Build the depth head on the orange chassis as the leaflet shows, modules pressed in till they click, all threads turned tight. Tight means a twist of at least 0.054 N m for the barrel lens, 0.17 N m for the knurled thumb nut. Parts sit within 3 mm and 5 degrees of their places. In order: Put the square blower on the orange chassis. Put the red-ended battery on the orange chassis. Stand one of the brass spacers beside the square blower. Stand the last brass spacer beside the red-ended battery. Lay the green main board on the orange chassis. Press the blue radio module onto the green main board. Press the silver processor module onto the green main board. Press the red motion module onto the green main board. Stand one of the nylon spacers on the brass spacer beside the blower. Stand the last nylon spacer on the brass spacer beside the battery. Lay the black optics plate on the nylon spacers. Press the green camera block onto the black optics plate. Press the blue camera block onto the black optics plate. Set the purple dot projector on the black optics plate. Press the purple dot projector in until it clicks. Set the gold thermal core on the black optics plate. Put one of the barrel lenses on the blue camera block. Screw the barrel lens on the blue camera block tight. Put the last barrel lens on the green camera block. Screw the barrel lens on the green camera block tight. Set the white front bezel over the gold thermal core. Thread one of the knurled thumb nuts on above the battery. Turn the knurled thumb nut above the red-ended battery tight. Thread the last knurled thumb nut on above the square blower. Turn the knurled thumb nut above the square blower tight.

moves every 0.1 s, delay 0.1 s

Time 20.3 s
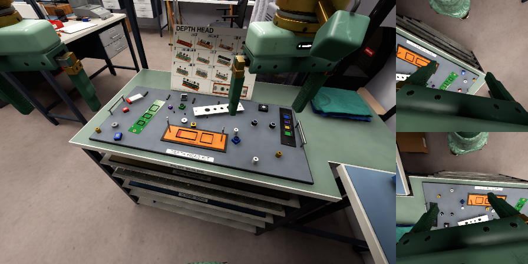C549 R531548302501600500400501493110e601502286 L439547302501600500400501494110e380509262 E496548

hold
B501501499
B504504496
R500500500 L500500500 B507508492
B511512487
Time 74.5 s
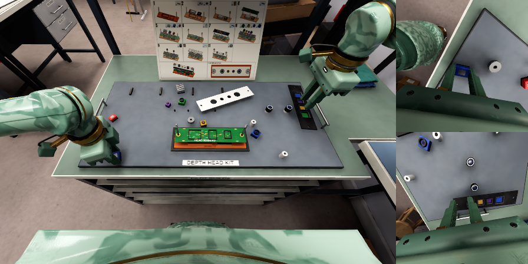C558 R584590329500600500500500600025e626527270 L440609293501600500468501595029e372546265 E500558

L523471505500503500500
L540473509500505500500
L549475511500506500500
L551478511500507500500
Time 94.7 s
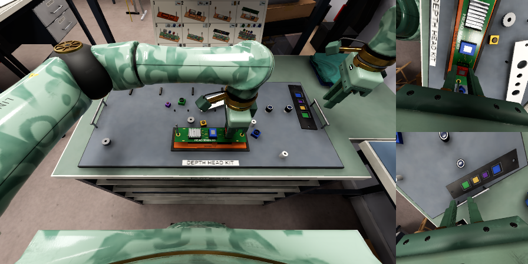C558 R600590329500600500533500594025e630529263 L525598308502600499501501600023e451543305 E500558

L500505501
L500506500500499500500
L500505500
L500504499
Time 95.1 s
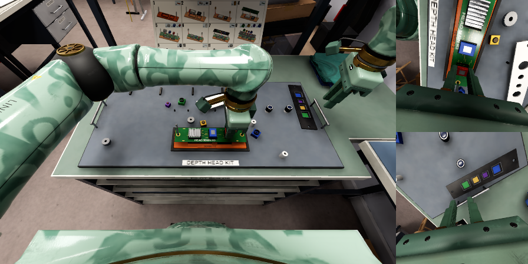C558 R600590329500600500533500594025e630529263 L525600308502600499501501600023e451544305 E500558

L500504499
hold
hold
L499504500
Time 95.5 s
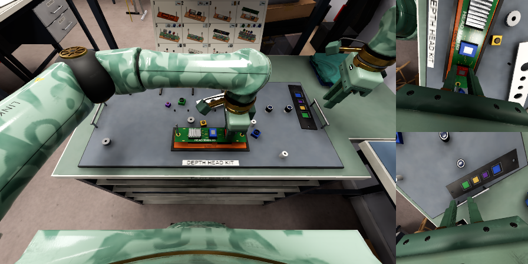C558 R600590329500600500533500594025e630529263 L525601308502600499500501600023e451545305 E500558

L499507500
L499509500
L499511500500500501500
hold
L499511500
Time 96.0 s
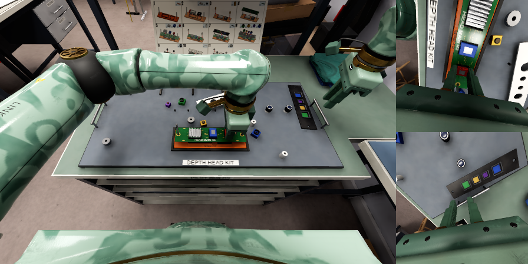C558 R600590329500600500533500594025e630529264 L525602309502600499500501600023e451546305 E500558

hold
hold
L499505500
L499501500500500500510
L499500499
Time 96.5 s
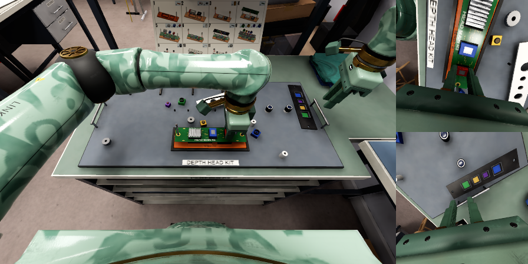C558 R600590329500600500533500594025e630529263 L525602308502600499500501600023e451545305 E500558

hold
hold
hold
hold
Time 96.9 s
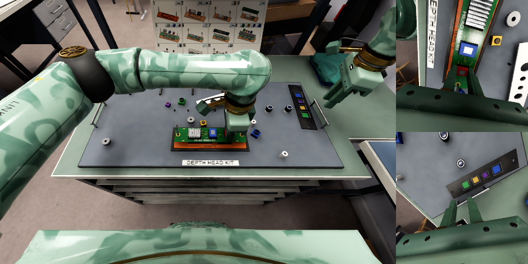C558 R600589329500600500533500594025e630529263 L525602308502600500500500600026e451545305 E500558

L500499500
hold
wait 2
R490502489500500499505 L498487500
R478505477 L493475501
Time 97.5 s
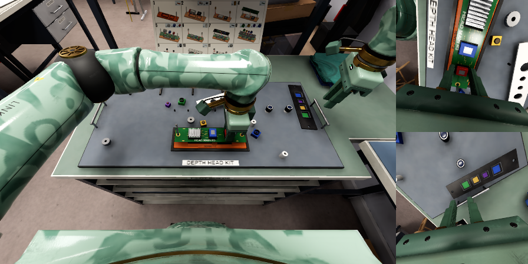C558 R600589329500600500533500594025e630529263 L525602308502600499500501600033e451545305 E500558

R467508466 L475473505
R460510459 L457478509e458488503
R456514456 L446482512e449492500
R456517456 L442485513e447493496
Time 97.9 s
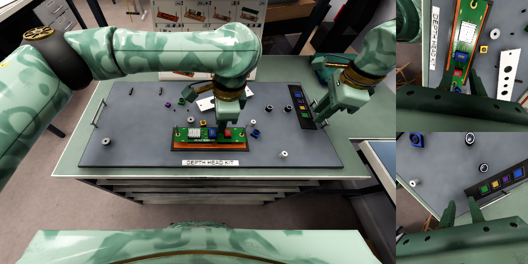C558 R587593316501600501533499594030e632531260 L515592311502600500500500600033e441538306 E500558

R461518460 L442487513499500501500e449494493
R466518464499501500500 L442490513
R474514473e493503513 L441496513
R483508482500500500500 L441501513
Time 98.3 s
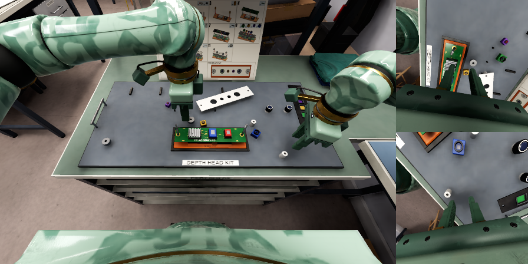C558 R570600298501600501534499594030e631534262 L490586317502600500500500600033e418536303 E500558

R491504491 L442504513
L441505513
L441505513
L442505512
